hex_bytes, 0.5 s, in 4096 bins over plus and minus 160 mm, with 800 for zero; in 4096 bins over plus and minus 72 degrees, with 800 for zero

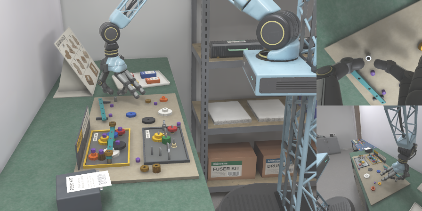R -213 590 1630, 2 100 -1, 91 -2 -41, 20, tips 0 -23 158, 30 123 158, 0 21 161, -30 125 157. Base. Camera 639, -1 37 93, 100 3 0

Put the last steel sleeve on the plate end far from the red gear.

8047F98B0800800800DD2800800800800800800800800800800800800800800800
